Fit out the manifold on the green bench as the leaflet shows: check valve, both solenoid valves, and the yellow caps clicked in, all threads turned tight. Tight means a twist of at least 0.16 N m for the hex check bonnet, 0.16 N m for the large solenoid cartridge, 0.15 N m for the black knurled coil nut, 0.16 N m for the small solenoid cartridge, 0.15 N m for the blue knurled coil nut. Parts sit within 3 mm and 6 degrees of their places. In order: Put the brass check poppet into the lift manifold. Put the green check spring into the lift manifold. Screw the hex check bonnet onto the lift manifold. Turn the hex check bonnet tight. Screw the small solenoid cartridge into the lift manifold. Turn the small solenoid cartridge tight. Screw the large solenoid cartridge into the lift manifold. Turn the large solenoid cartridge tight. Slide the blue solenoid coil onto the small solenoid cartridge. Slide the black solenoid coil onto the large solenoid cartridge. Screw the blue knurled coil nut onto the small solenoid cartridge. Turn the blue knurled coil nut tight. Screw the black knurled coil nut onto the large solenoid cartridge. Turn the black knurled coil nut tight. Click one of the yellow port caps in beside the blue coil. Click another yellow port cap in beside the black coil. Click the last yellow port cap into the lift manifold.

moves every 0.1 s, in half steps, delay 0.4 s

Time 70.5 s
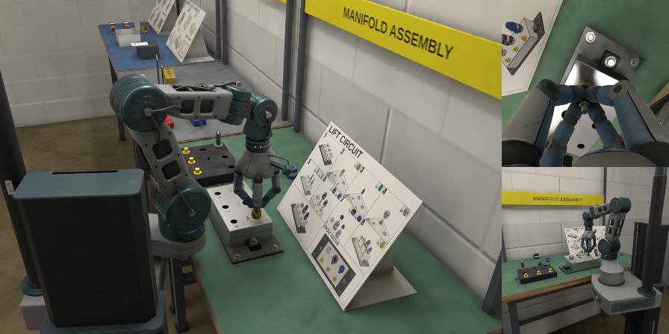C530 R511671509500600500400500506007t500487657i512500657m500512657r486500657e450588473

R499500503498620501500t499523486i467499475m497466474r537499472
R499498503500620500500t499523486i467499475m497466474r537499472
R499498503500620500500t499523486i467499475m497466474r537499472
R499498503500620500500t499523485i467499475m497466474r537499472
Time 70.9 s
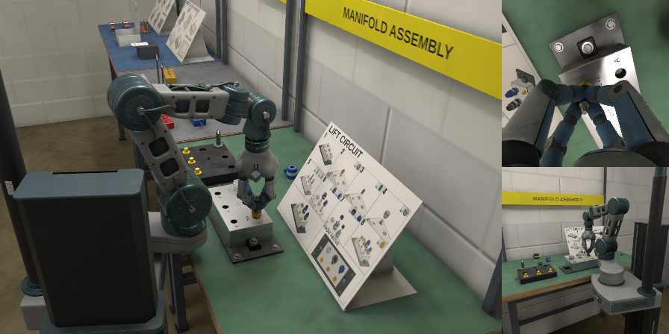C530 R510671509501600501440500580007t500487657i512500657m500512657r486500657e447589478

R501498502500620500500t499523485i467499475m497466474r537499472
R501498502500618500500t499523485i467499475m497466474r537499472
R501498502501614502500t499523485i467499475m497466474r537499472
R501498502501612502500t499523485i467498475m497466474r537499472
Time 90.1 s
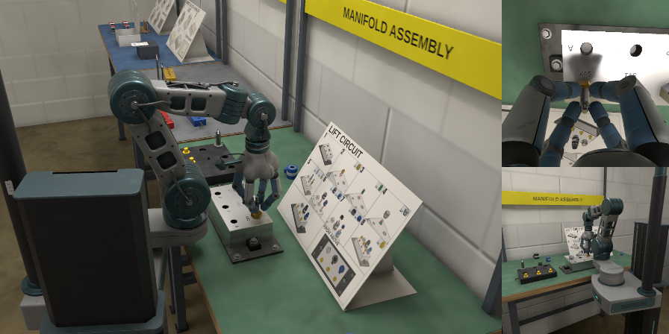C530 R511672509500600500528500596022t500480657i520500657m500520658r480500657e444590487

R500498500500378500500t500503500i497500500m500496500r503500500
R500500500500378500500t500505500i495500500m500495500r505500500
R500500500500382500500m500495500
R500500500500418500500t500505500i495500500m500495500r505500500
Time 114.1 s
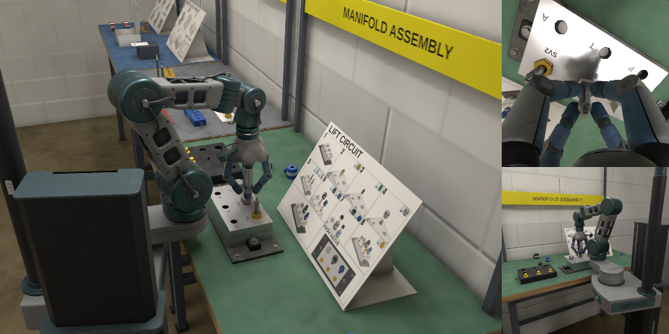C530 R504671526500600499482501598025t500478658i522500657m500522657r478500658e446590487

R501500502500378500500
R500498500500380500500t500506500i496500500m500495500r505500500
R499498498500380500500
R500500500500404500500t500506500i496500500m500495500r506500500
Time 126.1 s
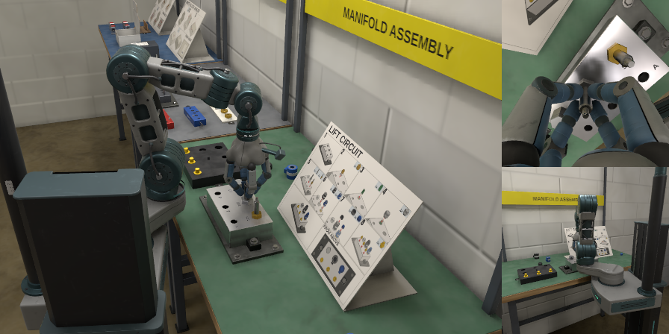C530 R505672526500600500403500477017t500482656i518500657m500518657r482500657e435587524

R500500500500492500500t500498501
R500500500500452500500
R500500500500406500500i501500500
R500500500500384500500e501506477
R500500500500380500500
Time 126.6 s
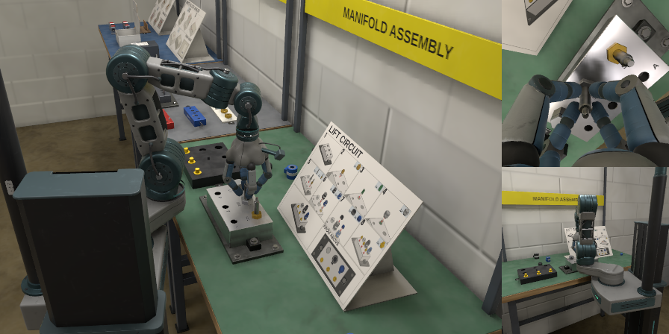C530 R504672526500600500403500478023t500480657i520500657m500521657r479500657e435587524

R499500498500380500500
R498500501500380500500
R500500500500380500500
R502500499501380502500e507506467
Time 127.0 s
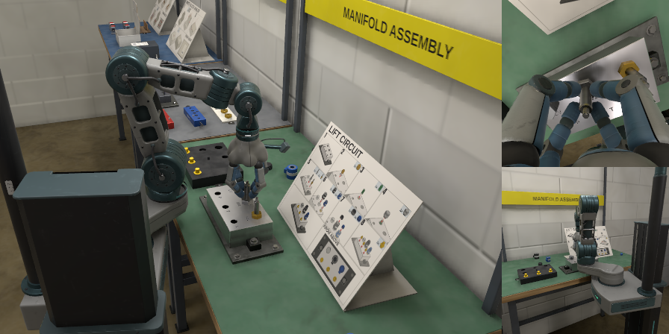C530 R504672526500600500429500430024t500479657i522500657m500521657r478500657e435588522

R500500500501380502500
R500500500500380500500
R500498500500380500500
R500498500500380500500
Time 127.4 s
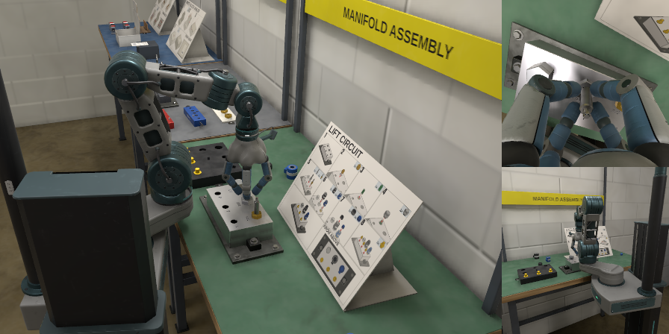C530 R504672526500600500508500400024t500479657i522500657m500521657r478500657e435589517

R500500500501380502500e513502457
R500502500501380502500
R499500498500380500500
R500500500500380500500
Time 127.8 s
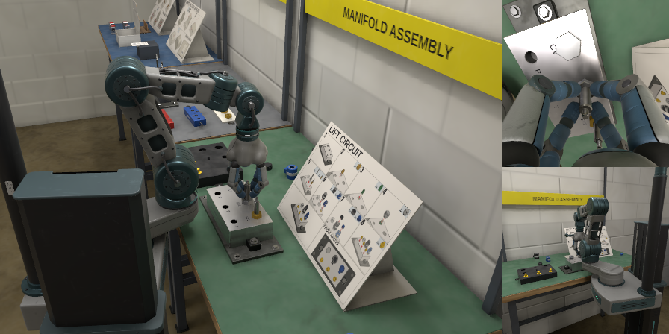C530 R504672526500600500582500443024t500479657i522500657m500521657r478500657e436590510

R500500500500380500500
R502500499500380500500
R500500500500380500500
R498500501500380500500
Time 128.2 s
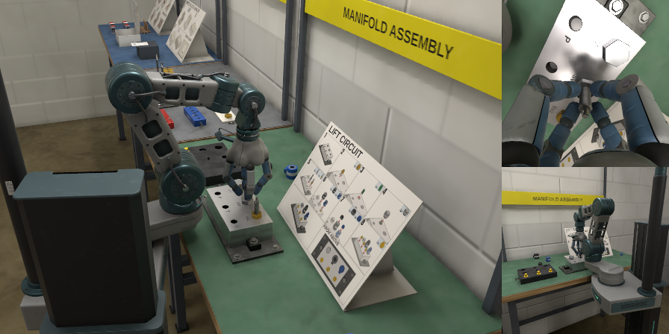C530 R504672526500600500597500526024t500479657i522500657m500522657r478500657e439591501

R500500500501380502500
R500498500501380502500
R500498500500380500500
R500500500500380500500
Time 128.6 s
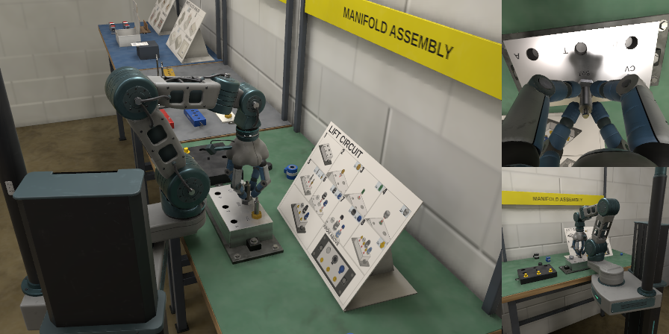C530 R504672526500600500542500591024t500479657i522500657m500522657r478500657e442591493

R500500500500380500500
R500500500502380499500t500505500i495500500m500495500r504500500
R500500500502380499500
R500500500500388500500t500505500m500495500r504500500
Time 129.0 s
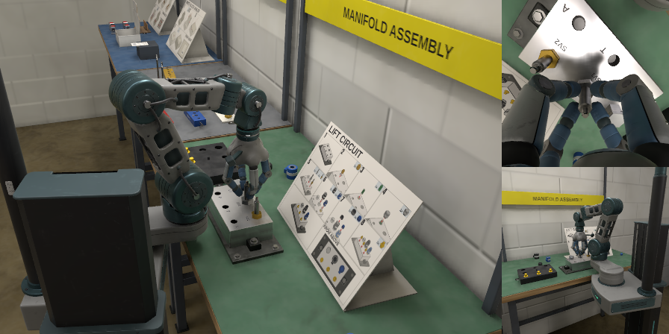C530 R504672526500600500457500590024t500479657i522500657m500522657r478500657e447590486

R500500500500428500500t500505500i495500500m500495500r505500500
R500500500500472500500t500500499i495500500m500495500
Rt500499500i499500500m500500499r502500500
Rt500510495i487500493m500486492r513500493
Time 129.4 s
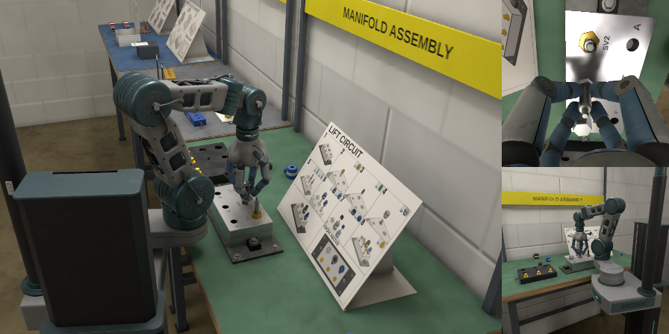C530 R504672526500600500403500525018t500482657i519500657m500519657r481500657e451589480

Rt500520489i474500483m500473482r526500483
R500500500500526500500i474500483
R500500500500572500500i474500483m500473483r525500484
R500498500500608500500t500518490i474500483r526500483
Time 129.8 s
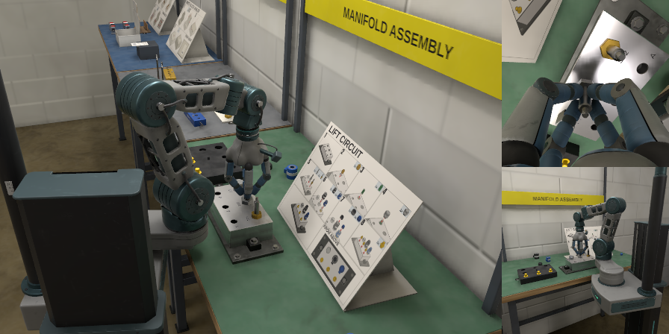C530 R504672526500600500400500492015t500482658i517500658m500516658r483500658e453588479

R500498500500620500500t500520488i471500480m500470480r529500480
R500498500500620500500t500522486i468500476m500467476r532500477
R500498500500620500500t500524485i466500475m500465475r534500475e482504521
R500498500500620500500
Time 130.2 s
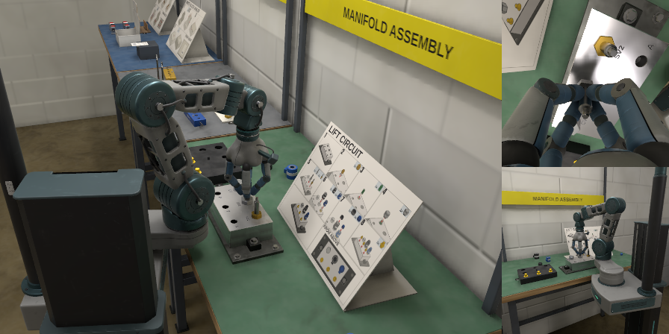C530 R504672526500600500401500515011t500485657i515500657m500515657r485500657e452589480

R500498500500620500500
R500498500498620501500t500523486
R500498500498620501500
R500498500500620500500
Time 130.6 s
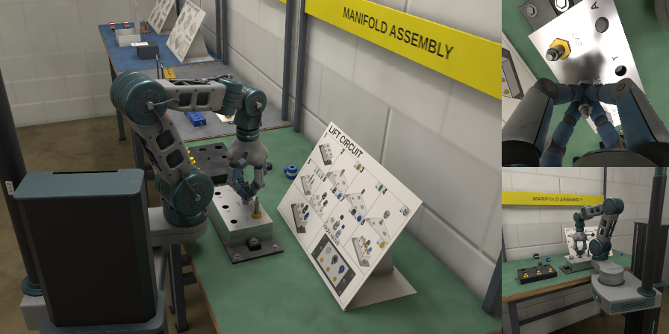C530 R504672526500600500448500585010t500485656i515500657m500515657r485500657e448590485

R500498500500620500500
R500498500500620500500
R500498500498620501500
R500498500500620500500
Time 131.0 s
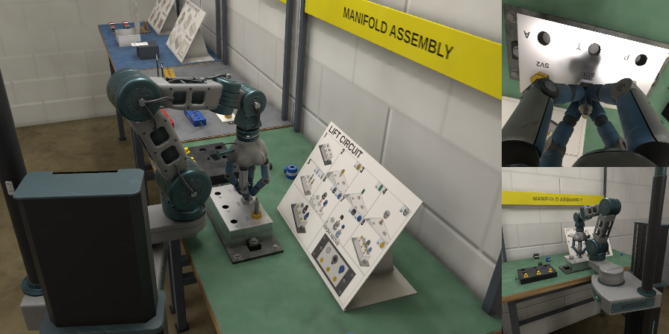C530 R504672526500600500532500595010t500485656i515500657m500515657r485500657e443590492

R500498500500620500500
R500498500500620500500e489496534
R500498500500620500500
R500498500500620500500
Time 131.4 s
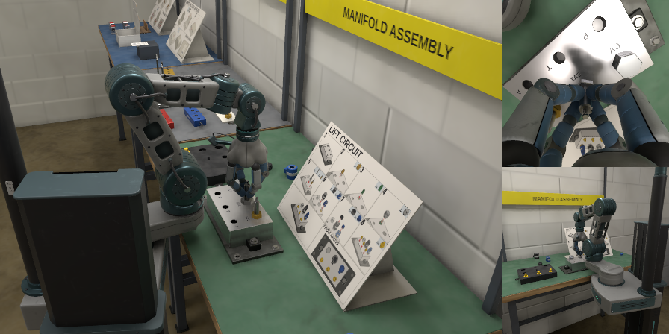C530 R504672526500600500593500536010t500485656i515500657m500515657r485500657e439591500

R500498500500620500500
R500498500500620500500
R500498500500620500500
R500498500498620501500
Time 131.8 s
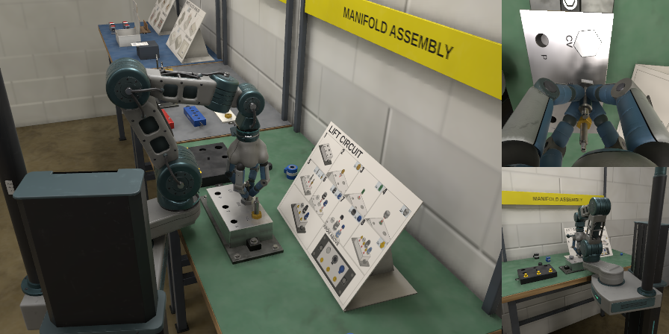C530 R504672526500600500588500452010t500485656i515500657m500515657r485500657e437590508

R500498500498620501500e498496522
R500498500500620500500
R500498500499620498500
R500498500499612498500
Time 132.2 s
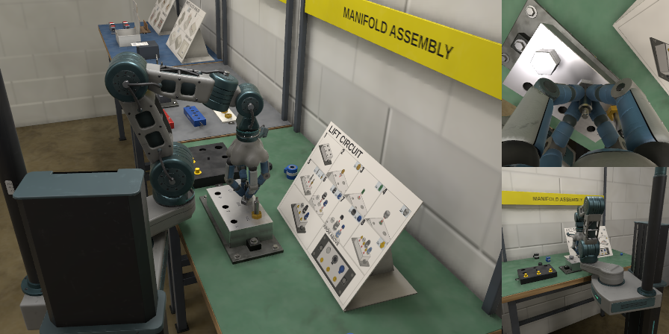C530 R504672526500600500519501402010t500485656i515500657m500515657r485500657e435589516

R500498500500596500500
R500498500500578500500
R500498500500560500500
R498498501500542500500
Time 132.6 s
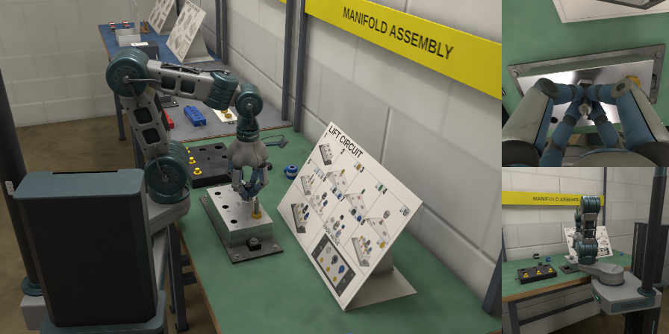C530 R504672526500600500438500422010t500485656i515500657m500515657r485500657e435588521

hold
hold
hold
Rt500512494i481500489m500481489r519500489
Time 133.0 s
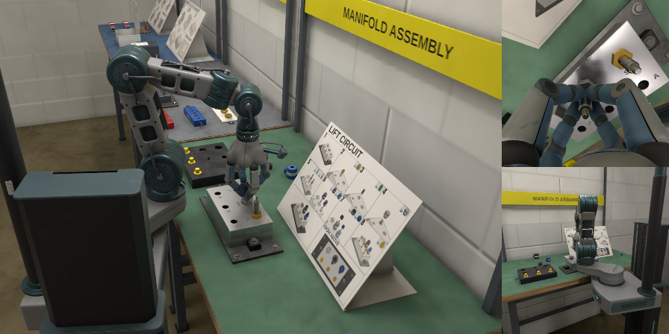C530 R505672526500600500405500468010t500486656i515500657m500515657r485500657e435587524

Rt500501500i499500500m500501500r499500500
Rt500498500i502500500m500502500r498500500
R500498500t500496500i504500500m500504500r496500500
R500500500500502500500t500496499i503500499r497500499
hold
Rt500498500i502500500m500502500r498500500
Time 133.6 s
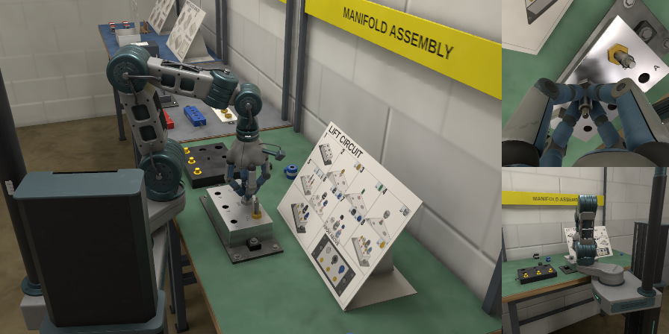C530 R504672526500600500403500476013t500484657i516500657m500516657r484500657e435587524

Rt500498501i502500500m500502500r498500501
Ri502500501m500502500r498500501
Rr498500501
hold
Rt500499500
